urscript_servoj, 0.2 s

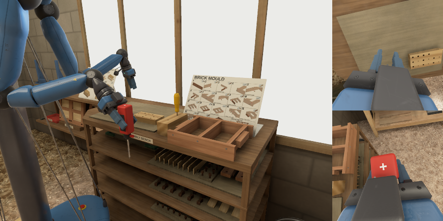R joints 2 -28 131 -34 -72 49, 362 -345 178, 46 -55 -70, -76 -65 1, 46. L joints 17 8 110 0 -103 0, 504 343 181, 25 7 -96, 28 -96 1, 32. Torso joints 771. Base. Camera 267 -1101 455, 29 91 -30, 95 -32 -3
servoj([0.0425, -0.4859, 2.2878, -0.5884, -1.2587, 0.8499]) # right
rq_move(130) # right
servoj([0.2929, 0.1375, 1.9192, 0.0072, -1.7902, -0.0032]) # left
rq_move(168) # left
set_torso([0.771])
set_base([0.000, 0.000, 0.0000])

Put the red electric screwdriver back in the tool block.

servoj([0.0366, -0.4886, 2.2925, -0.5920, -1.2626, 0.8540]) # right
rq_move(156) # right
servoj([0.2960, 0.1361, 1.9209, 0.0089, -1.7901, -0.0055]) # left
